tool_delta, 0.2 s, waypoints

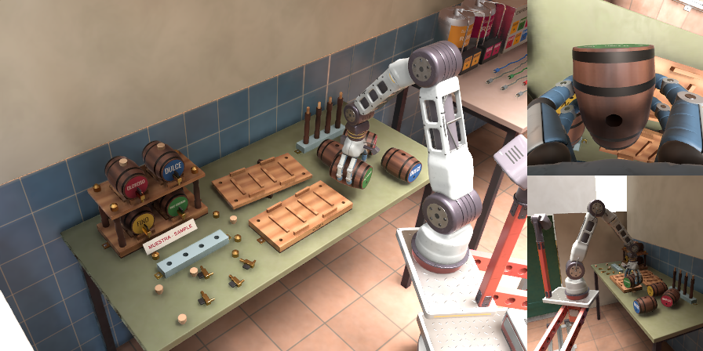R 322 1205 1524, 1 100 1, -55 2 -83, 95, tips 18 -56 148, 18 55 147, -18 55 147, -18 -56 147. Base. Camera 1329, 0 63 78, 100 0 0

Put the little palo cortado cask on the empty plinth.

R461586498500500525485t500529498i500453493m500453493r500549493 B500500500
